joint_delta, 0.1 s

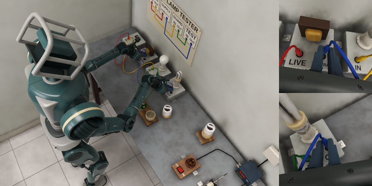R joints 37 -3 -37 63 -21 -67 59, 647 -80 87, 71 -23 -66, -30 -95 0, 11. L joints 24 5 -3 79 8 -54 -3, 646 237 90, 75 -5 -66, -8 -100 -1, 11. Torso joints 481. Base. Camera -36 -734 1459, 31 44 -84, 86 -51 4

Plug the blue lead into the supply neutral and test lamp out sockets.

R499500502500503500499489 L498500500501500498500489 B500500500
